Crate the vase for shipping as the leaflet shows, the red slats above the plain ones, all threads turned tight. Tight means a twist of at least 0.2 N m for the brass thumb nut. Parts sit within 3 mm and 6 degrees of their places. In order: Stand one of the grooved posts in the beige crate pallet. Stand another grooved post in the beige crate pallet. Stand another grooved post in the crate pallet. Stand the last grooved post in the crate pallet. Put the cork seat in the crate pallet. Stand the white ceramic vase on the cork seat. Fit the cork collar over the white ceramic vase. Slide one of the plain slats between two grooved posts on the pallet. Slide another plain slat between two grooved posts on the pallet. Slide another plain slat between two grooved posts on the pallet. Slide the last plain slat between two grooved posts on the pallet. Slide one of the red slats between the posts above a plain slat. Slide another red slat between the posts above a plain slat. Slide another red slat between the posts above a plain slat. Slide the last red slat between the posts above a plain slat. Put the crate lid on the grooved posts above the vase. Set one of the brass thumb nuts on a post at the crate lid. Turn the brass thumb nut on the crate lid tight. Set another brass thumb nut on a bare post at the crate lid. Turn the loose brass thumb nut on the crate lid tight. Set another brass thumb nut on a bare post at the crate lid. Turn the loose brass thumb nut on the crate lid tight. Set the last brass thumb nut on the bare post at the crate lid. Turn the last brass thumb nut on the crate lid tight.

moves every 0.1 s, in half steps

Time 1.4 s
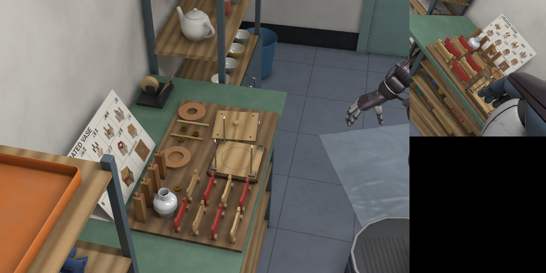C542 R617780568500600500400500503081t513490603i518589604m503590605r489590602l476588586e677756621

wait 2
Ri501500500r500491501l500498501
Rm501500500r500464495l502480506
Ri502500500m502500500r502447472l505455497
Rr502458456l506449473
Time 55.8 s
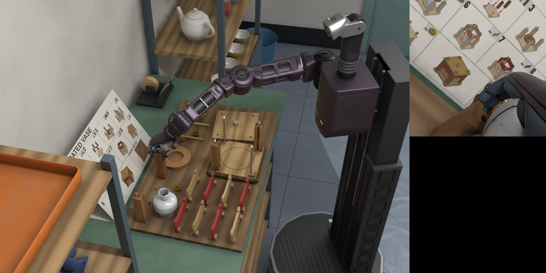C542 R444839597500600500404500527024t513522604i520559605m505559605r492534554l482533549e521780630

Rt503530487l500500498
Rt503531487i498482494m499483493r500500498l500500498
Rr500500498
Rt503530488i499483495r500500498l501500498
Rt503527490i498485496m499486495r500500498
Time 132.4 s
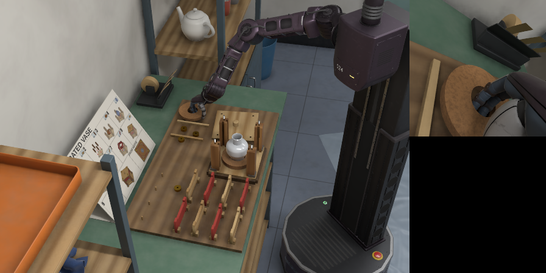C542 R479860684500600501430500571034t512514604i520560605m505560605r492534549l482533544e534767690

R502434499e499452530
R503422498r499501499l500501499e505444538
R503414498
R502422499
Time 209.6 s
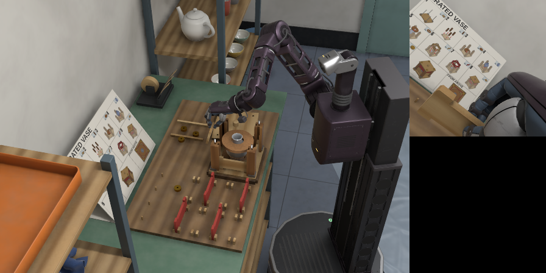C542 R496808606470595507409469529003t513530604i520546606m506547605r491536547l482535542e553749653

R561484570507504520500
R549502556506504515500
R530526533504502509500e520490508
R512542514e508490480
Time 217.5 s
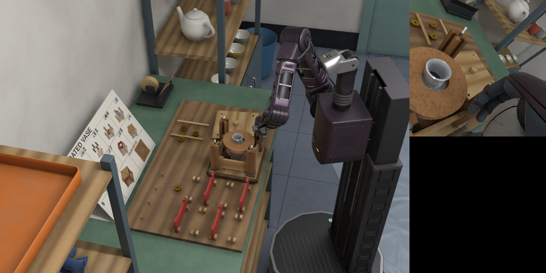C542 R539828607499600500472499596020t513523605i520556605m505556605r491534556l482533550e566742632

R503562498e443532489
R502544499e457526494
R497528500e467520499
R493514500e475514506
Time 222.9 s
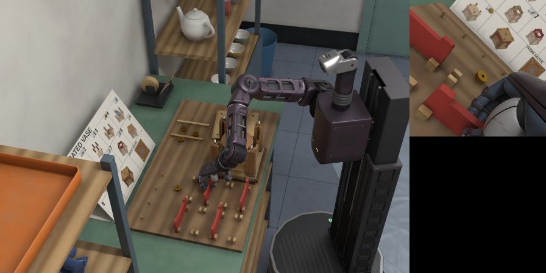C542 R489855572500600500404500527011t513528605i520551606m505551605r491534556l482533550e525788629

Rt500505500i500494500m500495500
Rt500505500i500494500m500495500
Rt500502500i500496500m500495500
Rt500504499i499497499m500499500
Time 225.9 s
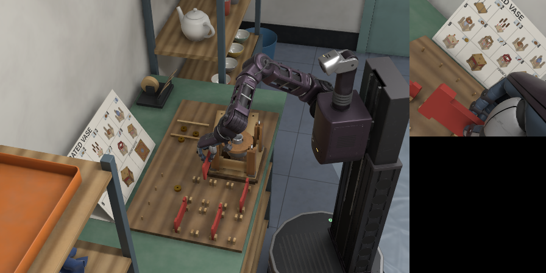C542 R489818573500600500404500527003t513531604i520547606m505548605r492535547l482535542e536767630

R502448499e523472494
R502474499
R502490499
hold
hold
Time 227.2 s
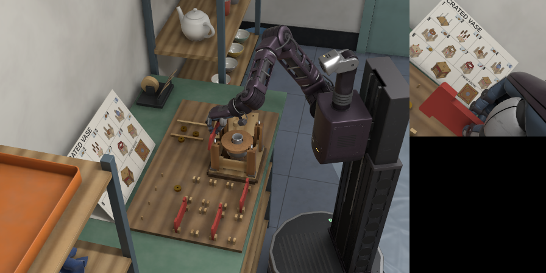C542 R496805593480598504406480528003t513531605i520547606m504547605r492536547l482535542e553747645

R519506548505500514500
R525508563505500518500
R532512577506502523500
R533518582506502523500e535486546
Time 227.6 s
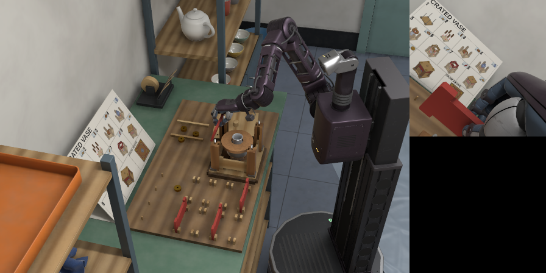C542 R501807606468594507410467528003t513531605i520547606m504547605r492536547l482535542e559745654

R525522563504502517500
R518526539504500509500
R507532517503500505500e500500490
R502534503t501513495e494500477
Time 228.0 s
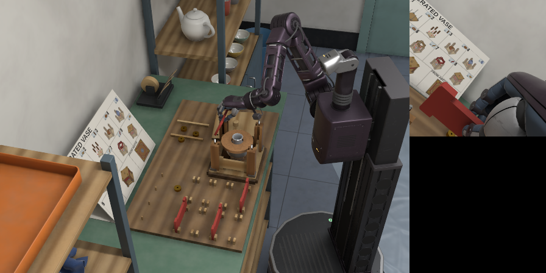C542 R504812617459591510413458527003t513531605i520547606m504547605r492536547l482535542e562744658

R500522497
hold
hold
R502500499
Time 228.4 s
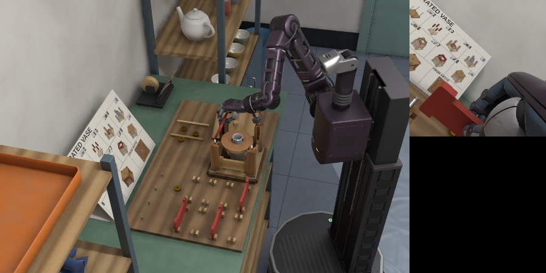C542 R504815617459591510413458527003t513531605i520547606m504547605r492536547l482535542e561744656

hold
R500504497502498499500
R499508496506496498500
R499512496506494498500
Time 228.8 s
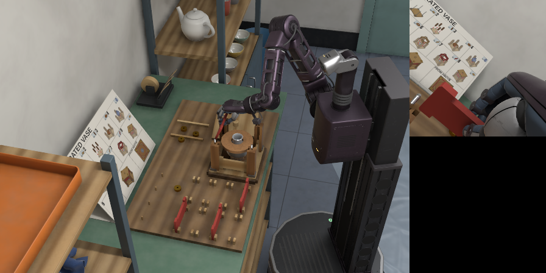C542 R504817616460591511412458524003t513531605i520547606m504547605r492536547l482535542e560744656

R499512496
R500510497
R503506498
R503504498
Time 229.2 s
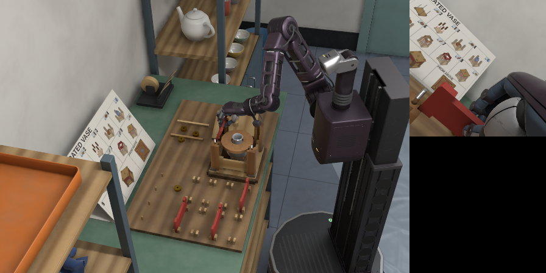C542 R504819616460591511412458523003t513531605i520547606m504547605r492536547l482535542e559745655

R505502497
R502500499499500491500
R494498502495500479500
R485496503493500469500e484520550
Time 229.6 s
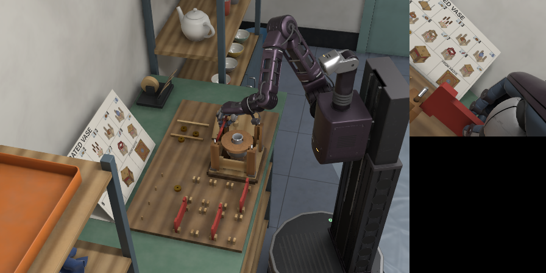C542 R504819616469594509409467524003t513531605i520547606m504547605r492536547l482535542e558745658

R482498503494500463500e475528552
R481500501494500463500
R483500500493500466500
R489500498496500476500
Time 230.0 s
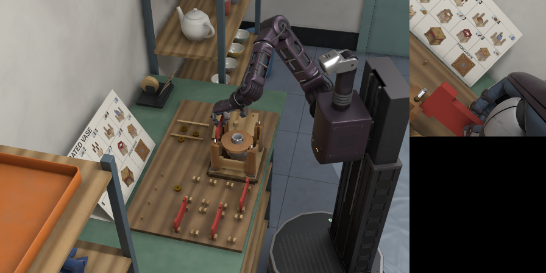C542 R501819617493600505403493525003t513531605i520547606m504547605r492536547l482535542e554751666

R494500495499500488500
R498502497
R500504497496500501500
R501506502
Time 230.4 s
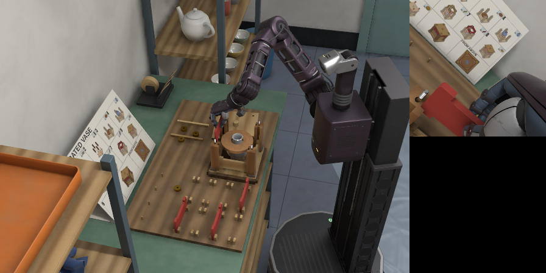C542 R500820617496600503403496525003t513531605i520547606m504547605r492536547l482535542e552752667

R502508503497500502500
R501508502t500512496i499493498m500495497
R502504499
hold
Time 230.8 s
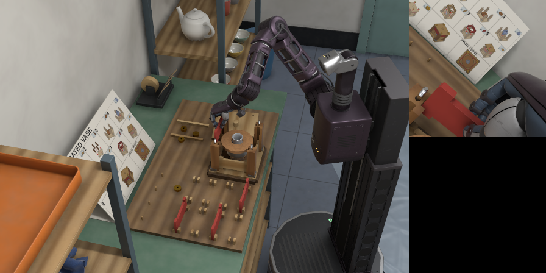C542 R500821617496600502403495525003t512531605i520547606m504547605r492536547l482535542e552752668

hold
R502512499498500501500
R502528499e482516505
R502542499497500500500e470528509
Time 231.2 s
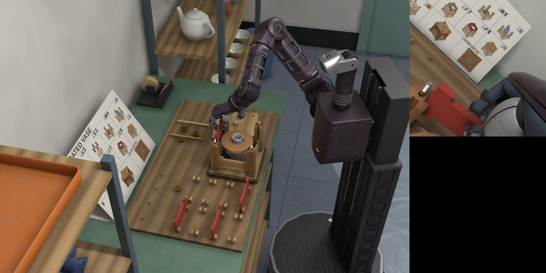C542 R500825617495600501403495525003t512531605i520547606m504547605r492536547l482535542e550754668

R502544499498500501500e472526505
R503538498497500502500
R503528498t501510497i499495498m500496498
R503514498t500503499i500498499m500499499
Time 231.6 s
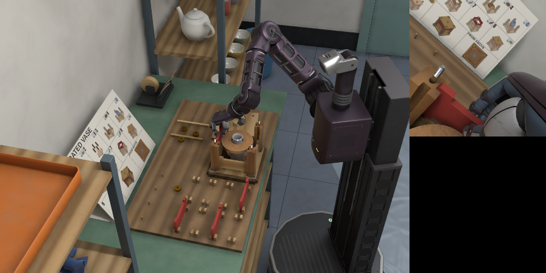C542 R500832617494600499403495525004t512531605i520547606m504547605r492536547l482535542e546758669

Rt500499500i500501500m500501500
Rt500497500i500503500m500503500
Rt500495500i500505500m500505500
hold
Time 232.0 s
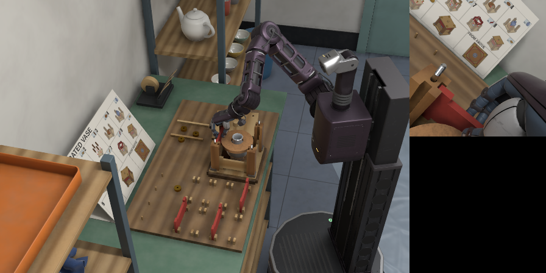C542 R501832617494600499403495525012t512526605i521551606m504551605r492536547l482535542e546758669

Rt500498500i499504500m500502500r500499503l500499503
hold
Ri500500499r500498506l500498505
Rm501500501r500499503l500499502
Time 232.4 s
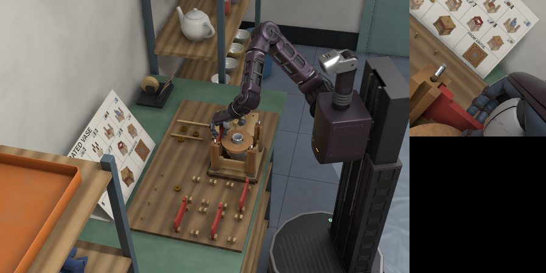C542 R501832617494600499403495525015t512525605i520553605m504553605r492534552l482533547e546758669

Rt500501500l500500501
Rm501500500r500500502l501500501
Rr500499502
Rr500500502
R502490499r500500502l500500501
R502470499l500500501
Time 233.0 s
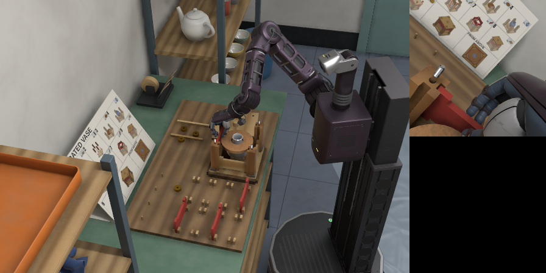C542 R501831617494600499403495525014t512526605i520552605m506553605r492534555l482533548e546758669

R500446497500500497500l500500502
R500430497500500493500
R500430497501500492500
R500444500500500493500
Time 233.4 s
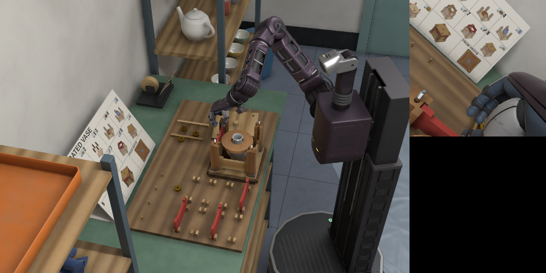C542 R500817617499600500403499526014t512526605i520552605m506553605r492534555l482533550e550755671

R500466500e513490501
R500486497
R502496496502500499500
hold
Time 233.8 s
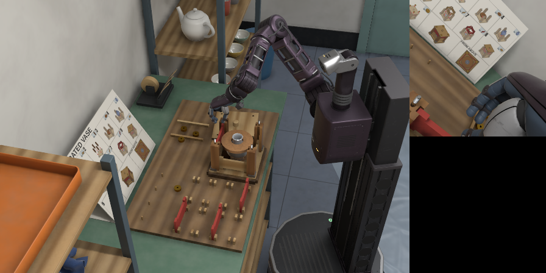C542 R501815617500600500403501526014t512526605i520552605m506553605r492534555l482533550e552754671

hold
hold
hold
R500500497
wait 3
B500500504
B500500515
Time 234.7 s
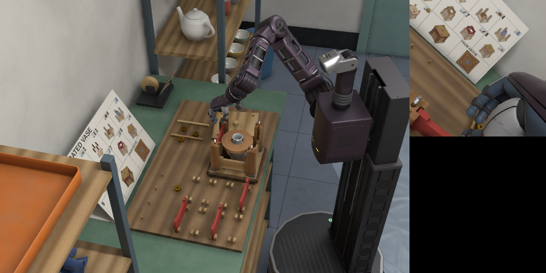C542 R500815617500600500403501525014t512526605i520552605m506553605r492534555l482533550e552754671

R500500497 B500501531
B501501547
B501501558
B501501564
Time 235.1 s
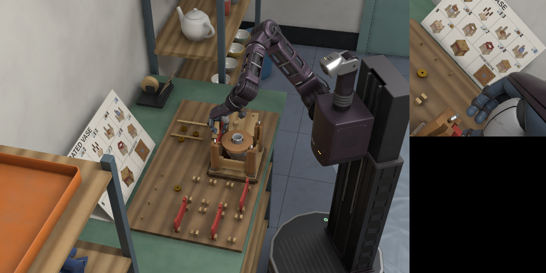C542 R500815600501600500401501512014t512526605i520552605m506553605r492534555l482533550e544754661

B501501567
B501501565
B500501559
B500501548
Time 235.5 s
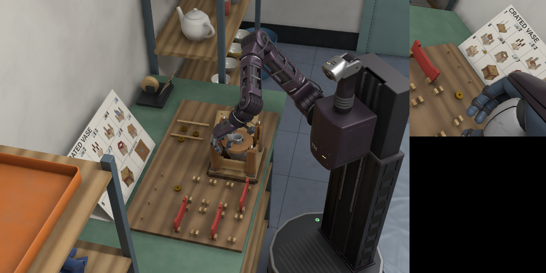C542 R503815577501600500400501493014t512526605i520552605m506553605r492534555l482533550e535754645

B501501534
B501500518
hold
hold
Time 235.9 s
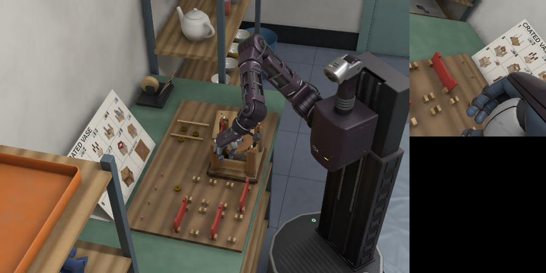C542 R505815569501600500401501486014t512526605i520552605m506553605r492534555l482533550e532754639

hold
hold
hold
hold
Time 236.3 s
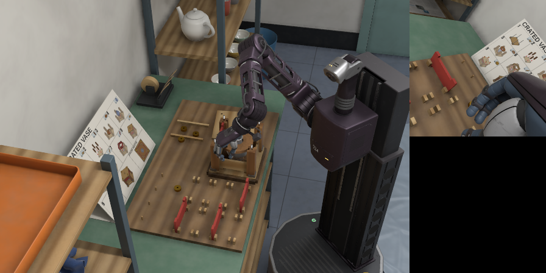C542 R506815569501600500401501486014t512526605i520552605m506553605r492534555l482533550e532754639

R502502496t500499500i500501500m500501500
R498512484500506500500t500497500i500503500m500503500
R493524466500512500500
R485542444500518500500
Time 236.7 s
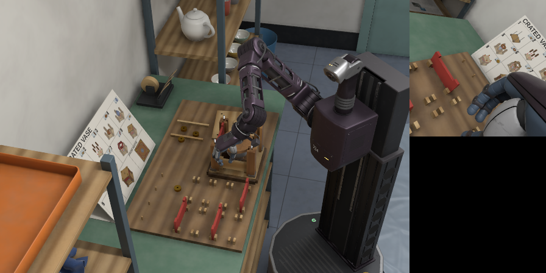C542 R504818565501600500400501492019t512524605i520555605m506555605r492534555l482533550e531754634

R480558426500524500500
R478570413501530502500
R476574407500532503500
R476572410500530503500e501560380
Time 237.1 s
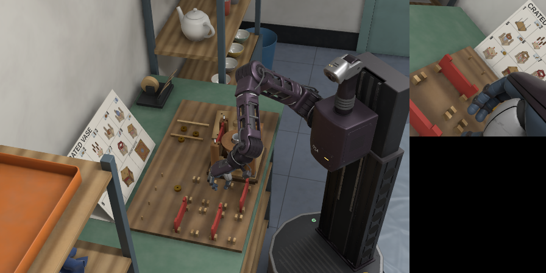C542 R499833547501600500401501513020t512523605i520555605m506555605r492534555l482533550e529762611

R479568417498528501500
R486556434498522501500
R489544454498516501500e492562447
R496534476e486548476
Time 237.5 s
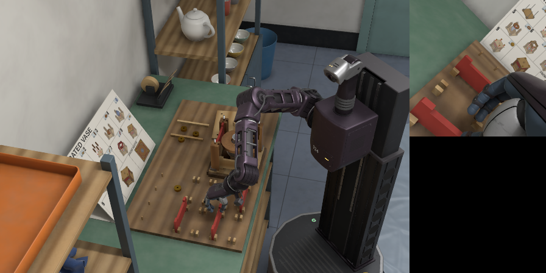C542 R496844535501600500404501527020t512523605i520555605m506555605r492534555l482533550e529775593

R498528494e484532494
R500514500
R503504500
hold
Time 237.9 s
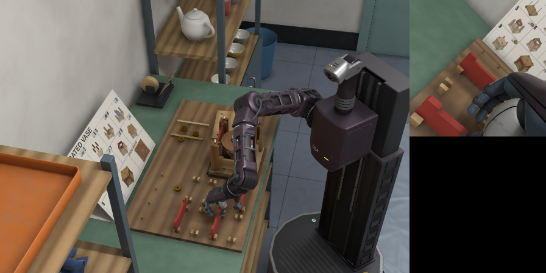C542 R496847534500600500404500527020t512523605i520555605m506555605r492534555l482533550e527779592

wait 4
R501498502
hold
hold
hold
R503516500501502502500e493516497
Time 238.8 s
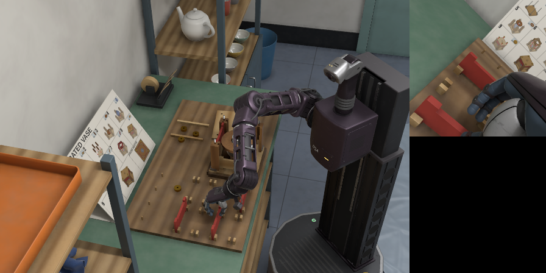C542 R495847535500600500404500527020t512523605i520555605m506555605r492534555l482533550e527779592

R504534499e487532495
R502540499e488532494
R502532499e492522496
R503518500
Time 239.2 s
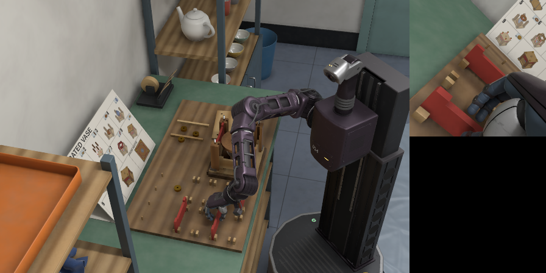C542 R495854534500600500404500528020t512523605i520555605m506556605r492534555l482533550e524785591

hold
hold
Rt500507500i500496500m500495500
hold
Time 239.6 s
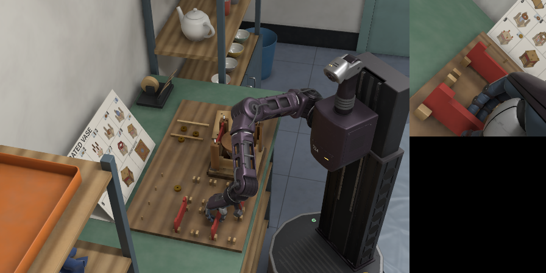C542 R496855535500600500404500528014t512526605i520553605m506553605r492534555l482533550e524785591

Rt500507499i500496500m500495500
Rt500506499i500496500m500495500
Rt500505500i500496500m500495500
Rt500499500i500496500m500499500
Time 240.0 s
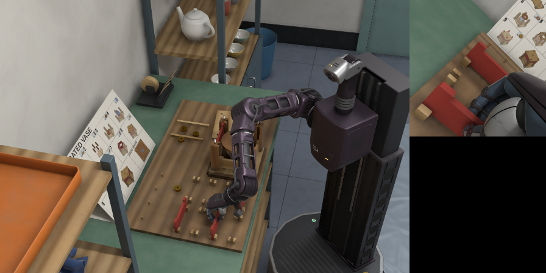C542 R496854535500600500404500528005t512531605i521549605m506549606r492534555l482533550e524785591

R502500499
Rt501507498i499499500m499496499
Rt501513496i499498499m499494498r500500498l500500498
Rt502515495i499496498m499493497
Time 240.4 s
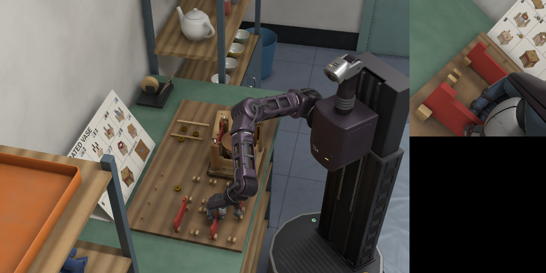C542 R495855534500600500404500528004t512532604i520549605m505548606r492534554l482533549e524785591

Ri499495498r500500497l501500498
Rm500492496l501500498
Rr500500498
Rr500500498l500500498
hold
Rt501512496r500500498l500500498
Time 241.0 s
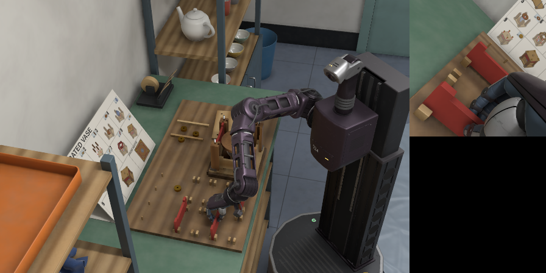C542 R495855534500600500404500528003t512532604i520548605m506548606r492533551l482533546e524785591

R503488500
R503470500r500500498l500501498
R503446500
R503424500e520452508
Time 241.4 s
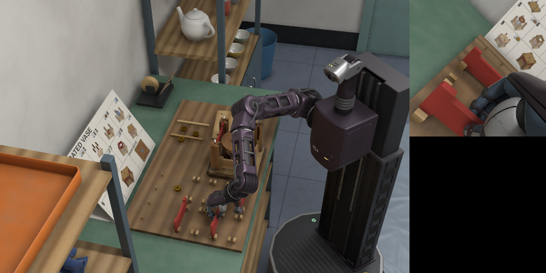C542 R496849534500600500404500527003t512532604i520548605m506548606r492533549l482534544e525783592

R502402499r499501499l500501499e535436505
R503388498e544430503
R503384500e548432503
R503388500e553438499
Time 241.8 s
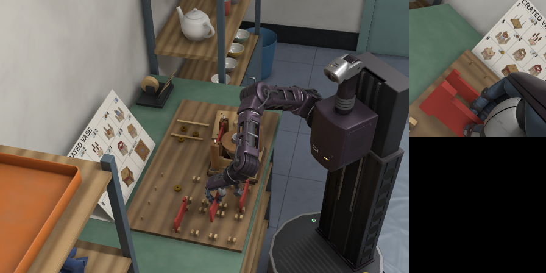C542 R496828534500600500404500528003t512532604i520548605m506548606r491534548l482535543e533769593

R503406500r500501499e550454494
R503432500e538470495
R502460499e524484496
R502482499
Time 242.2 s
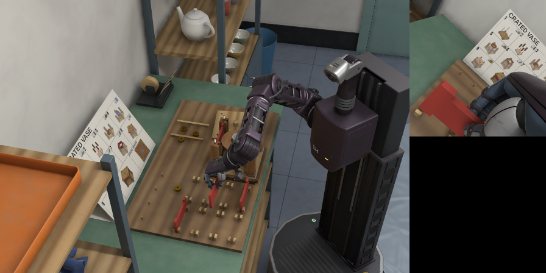C542 R496813534500600500404500528003t512532604i520548605m506548606r492535547l482535543e541762593

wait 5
R501500502
hold
hold
hold
